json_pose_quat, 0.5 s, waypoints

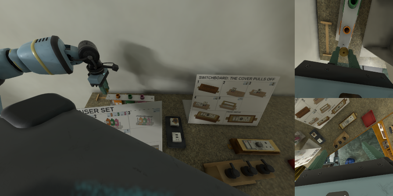R 438 -358 498, 0 0 -100, 0 -100 0, 110. L 395 404 191, -1 0 -100, -94 -35 1, 27. Base. Head 25 50. Camera 142 33 583, 58 27 -77, 42 -91 0
{"right": {"position": [0.438, -0.358, 0.498], "rotation": [0.000, 1.000, -0.001, 0.001], "gripper": 0.110}, "left": {"position": [0.395, 0.404, 0.191], "rotation": [0.003, 0.822, -0.569, -0.002], "gripper": 0.027}, "base": [0.000, 0.000, 0.000], "head": [0.437, 0.874]}

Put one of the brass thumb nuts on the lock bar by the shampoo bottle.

{"left": {"position": [0.396, 0.405, 0.179], "rotation": [0.002, 0.821, -0.570, -0.001], "gripper": 0.021}}
